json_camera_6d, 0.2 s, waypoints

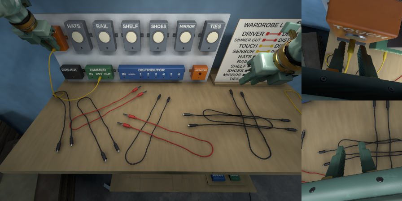R 313 -63 432, -1 24 97, 100 1 1, 26. L -411 -223 570, -1 26 97, 100 1 0, 24. Base. Head 0 45. Camera 468, 0 -71 -71
{"right": {"position": [0.313, -0.063, 0.432], "rotation": [0.006, -0.970, 0.245, 1.000, 0.009, 0.010], "gripper": 0.026}, "left": {"position": [-0.411, -0.223, 0.570], "rotation": [0.007, -0.967, 0.256, 1.000, 0.008, 0.004], "gripper": 0.024}, "base": [0.000, 0.000, 0.000], "head": [0.002, 0.786]}

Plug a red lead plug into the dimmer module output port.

{"right": {"position": [0.313, -0.063, 0.432], "rotation": [0.006, -0.970, 0.245, 1.000, 0.008, 0.010], "gripper": 0.026}, "left": {"position": [-0.411, -0.225, 0.554], "rotation": [0.007, -0.967, 0.255, 1.000, 0.009, 0.004], "gripper": 0.024}, "base": [0.000, 0.000, 0.000], "head": [0.001, 0.786]}
